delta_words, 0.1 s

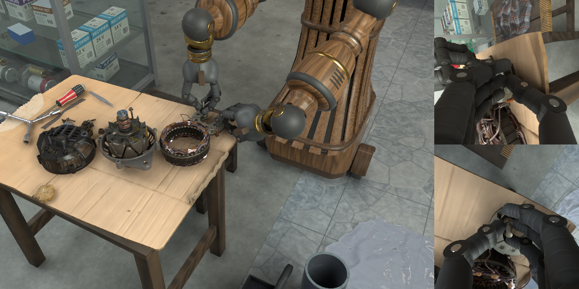R -54 697 915, 0 100 0, 100 0 9, 8, tips 0 -11 144, 23 5 145, 0 15 147, -23 5 145. L 14 716 857, -55 54 64, 34 84 -42, 0, tips 0 7 144, 23 -4 146, 0 -7 147, -23 -8 148. Camera 1242, -1 68 74, 100 2 0

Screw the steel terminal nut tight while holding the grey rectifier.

R right 1 cw 24 close 8t500506497i500500499m500492497r500500499 L down 1 tipaway 0t500498500i500500500m500504499r500504498
